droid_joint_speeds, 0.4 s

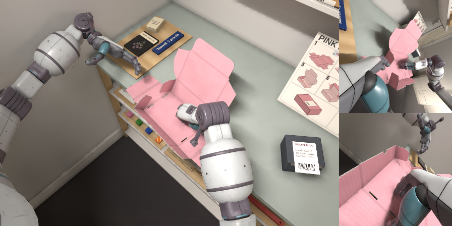R joints 88 17 -54 91 65 -74 -38, 768 120 826, 25 -2 -97, -1 100 -2, 80, tips 21 8 153, 30 108 154, 6 108 154. L joints 76 56 -24 62 126 -105 20, 682 476 953, -61 -79 -13, -74 49 46, 119, tips 22 44 131, 30 -160 130, 6 -161 131. Torso joints 354. Base. Camera 339 -284 1780, 35 45 -82, 72 -69 -7

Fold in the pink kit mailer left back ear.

[0.00, 0.00, 0.00, 0.00, 0.00, 0.00, 0.00, 0.34, 0.000, 0.000, 0.000, 0.000, 0.000, 0.000, 0.000, 0.000, 0.000, -0.10, -0.12, 0.08, 0.07, -0.28, 0.41, -0.54, 0.00, -0.002, 0.000, 0.000, 0.000, 0.000, 0.000, 0.000, 0.000, 0.000, 0.000, 0.000, 0.000, 0.000]
